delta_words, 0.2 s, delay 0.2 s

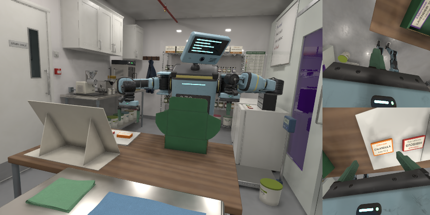R -193 295 1207, 0 100 -1, -98 1 21, 110. L 427 223 1198, 1 100 1, -98 0 22, 0. Base. Camera 1280, 1 17 99, 100 -4 0

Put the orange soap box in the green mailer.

R left 26 down 3 away 5 tipaway 0 L right 0 open 1 B500500500
